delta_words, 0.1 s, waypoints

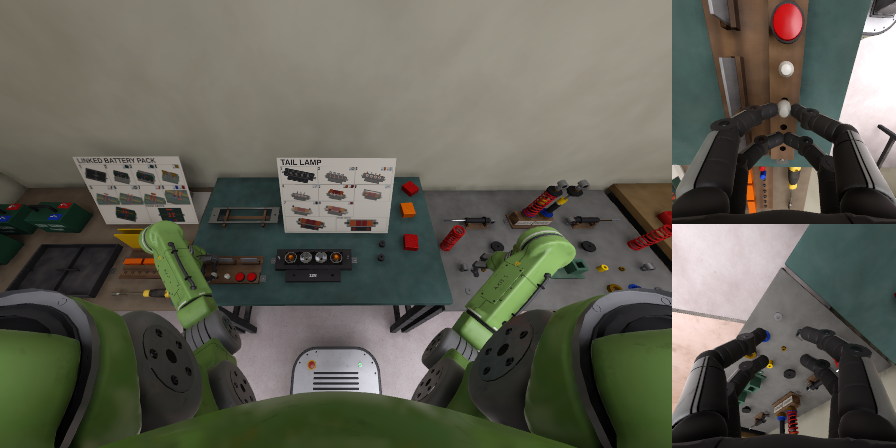R 474 692 253, 11 99 11, -63 -1 78, 37, tips 18 -27 147, 18 27 147, -18 27 147, -18 -27 147. L -447 770 293, 0 100 -1, 1 -1 -100, 11, tips 18 13 146, 18 -14 147, -18 -6 143, -18 6 143. Base. Head 0 57. Camera 819, 0 84 54, 100 0 0

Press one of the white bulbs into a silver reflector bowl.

R right 0 tipaway 0 close 1i500500500m500500500r500500500 L right 1 up 17 cw 1 close 11t500490496i500514495m500505498r500495498 B501500500 E500499
